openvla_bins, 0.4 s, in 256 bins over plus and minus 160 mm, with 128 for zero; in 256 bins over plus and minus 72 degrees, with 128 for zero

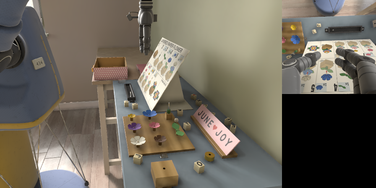R 22 -212 981, 0 93 38, -6 -38 92, 38, tips 0 -33 177, 15 27 178, -15 27 178. Camera 1235, 0 -93 -38

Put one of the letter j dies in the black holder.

114 173 134 128 127 127 47 128 135 129 128 127 128 128 127 128
